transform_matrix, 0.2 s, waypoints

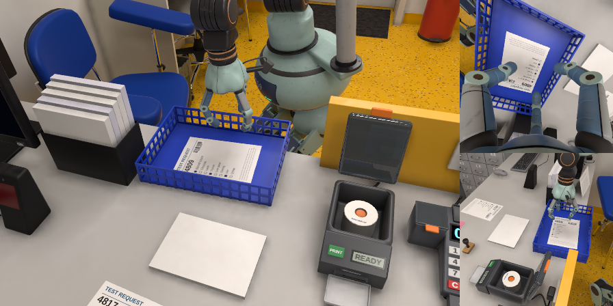R 308 338 171, -7 8 -99, 77 64 -1, 68, tips 0 -44 147, 35 21 146, -36 21 146. Camera 600 990 707, -29 -68 -67, -90 43 -5
matrix: -0.637 0.768 -0.074 0.308 0.764 0.641 0.078 0.338 0.107 -0.007 -0.994 0.171; gripper: 0.068; thumb: 0.000 -0.044 0.147; index: 0.035 0.021 0.146; middle: -0.036 0.021 0.146

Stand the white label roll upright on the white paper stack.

matrix: -0.507 0.858 -0.083 0.298 0.852 0.513 0.102 0.381 0.130 -0.019 -0.991 0.167; gripper: 0.048; thumb: 0.000 -0.039 0.146; index: 0.030 0.018 0.146; middle: -0.031 0.018 0.145
